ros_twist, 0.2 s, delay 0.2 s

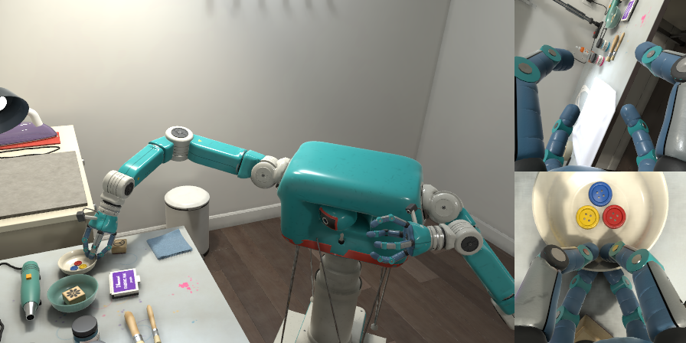R 505 -651 25, 48 -15 -86, -79 -50 -36, 10, tips 0 -11 124, 9 0 125, 0 12 124, -11 0 124. L 377 109 207, 33 -94 -9, -91 -29 -29, 69, tips 0 45 124, 37 0 124, 0 -37 124, -37 0 124. Camera 1350 125 807, -86 -29 -42, -35 94 5

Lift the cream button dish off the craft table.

right_twist: {linear: {x: 0.000, y: 0.000, z: 0.000}, angular: {x: 0.00, y: 0.00, z: 0.00}}
right_gripper: {position: 0.000}
right_thumb: {thumb_x: 0.000, thumb_y: 0.007, thumb_z: -0.003}
right_index: {index_x: -0.013, index_y: 0.000, index_z: -0.005}
right_middle: {middle_x: 0.000, middle_y: -0.014, middle_z: -0.005}
right_ring: {ring_x: 0.014, ring_y: 0.000, ring_z: -0.007}
left_twist: {linear: {x: 0.000, y: 0.000, z: 0.000}, angular: {x: 0.00, y: 0.00, z: 0.00}}
left_gripper: {position: 0.042}
left_thumb: {thumb_x: 0.000, thumb_y: -0.038, thumb_z: 0.000}
left_index: {index_x: -0.006, index_y: 0.000, index_z: 0.000}
left_middle: {middle_x: 0.000, middle_y: 0.006, middle_z: 0.000}
left_ring: {ring_x: 0.006, ring_y: 0.000, ring_z: 0.000}
